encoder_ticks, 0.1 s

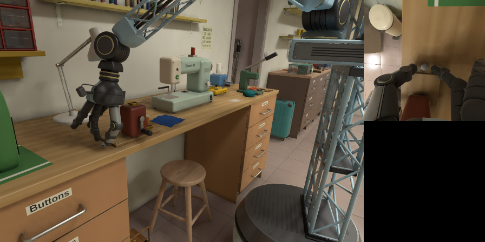R joints -61 74 -36 67 61 47 23, 692 617 35, 5 22 -98, 96 -27 -2, 33, tips 0 -30 176, 30 121 160, 0 27 178, -30 123 158. Torso joints 616. Camera 205 1169 327, 35 -88 -32, -93 -38 3
1358,2889,1636,2816,2742,2585,2311,33,0,-30,176,30,121,160,0,27,178,-30,123,158,616

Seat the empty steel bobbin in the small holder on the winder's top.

1360,2893,1639,2813,2743,2581,2310,27,0,-28,175,30,124,157,0,24,177,-30,124,158,616
